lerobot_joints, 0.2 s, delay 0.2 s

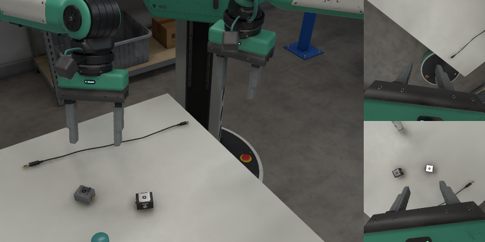R joints 85 24 -81 93 -111 87 -121, 672 -54 112, 32 5 -94, 15 -99 0, 68. L joints 91 44 -80 115 95 -99 54, 511 174 151, -1 1 -100, -29 -96 0, 53. Torso joints 587. Camera 1177 214 583, -77 -17 -62, -22 97 1
{"right_j1.pos": 85.2, "right_j2.pos": 24.4, "right_j3.pos": -81.3, "right_j4.pos": 92.5, "right_j5.pos": -110.7, "right_j6.pos": 86.8, "right_j7.pos": -121.4, "right_grip.pos": 62, "left_j1.pos": 90.6, "left_j2.pos": 43.6, "left_j3.pos": -80.5, "left_j4.pos": 114.6, "left_j5.pos": 94.9, "left_j6.pos": -99.4, "left_j7.pos": 54.5, "left_grip.pos": 48, "t1.pos": 586.7}

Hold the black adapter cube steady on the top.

{"right_j1.pos": 81.8, "right_j2.pos": 22.1, "right_j3.pos": -85.4, "right_j4.pos": 97.8, "right_j5.pos": -129.7, "right_j6.pos": 74.1, "right_j7.pos": -116.6, "right_grip.pos": 51, "left_j1.pos": 87.8, "left_j2.pos": 34.6, "left_j3.pos": -83.9, "left_j4.pos": 116.5, "left_j5.pos": 91.4, "left_j6.pos": -96.0, "left_j7.pos": 48.5, "left_grip.pos": 19, "t1.pos": 578.5}
